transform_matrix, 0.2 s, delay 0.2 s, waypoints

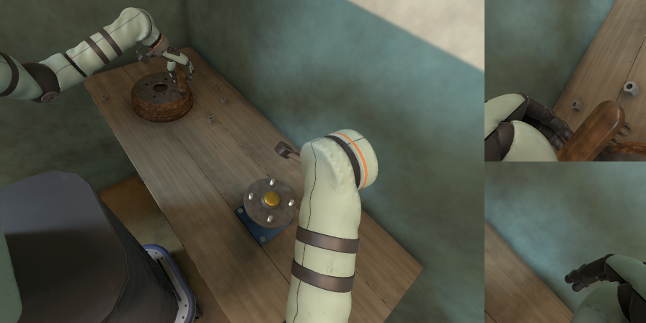R 540 -201 224, 0 0 -100, 100 0 0, 81, tips 13 -10 103, 18 89 104, 3 90 105. L 535 379 109, 0 -1 -100, -92 40 0, 23, tips 12 -20 104, 17 -56 105, 2 -56 106. Base. Camera 234 -257 632, 41 40 -82, 78 -61 10
right matrix: -0.001 1.000 -0.003 0.540 1.000 0.001 -0.003 -0.201 -0.003 -0.003 -1.000 0.224; gripper: 0.081; thumb: 0.013 -0.010 0.103; index: 0.018 0.089 0.104; middle: 0.003 0.090 0.105
left matrix: -0.398 -0.917 -0.002 0.535 -0.917 0.398 -0.009 0.379 0.009 -0.002 -1.000 0.109; gripper: 0.023; thumb: 0.012 -0.020 0.104; index: 0.017 -0.056 0.105; middle: 0.002 -0.056 0.106
base: 0.000 0.000 0.000

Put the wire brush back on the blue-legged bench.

right matrix: 0.000 1.000 -0.001 0.540 1.000 0.000 -0.001 -0.201 -0.001 -0.001 -1.000 0.224
left matrix: -0.612 -0.791 -0.005 0.522 -0.791 0.612 -0.009 0.316 0.010 -0.001 -1.000 0.120; gripper: 0.009; thumb: 0.017 -0.060 0.084; index: 0.017 -0.031 0.093; middle: 0.004 -0.040 0.098
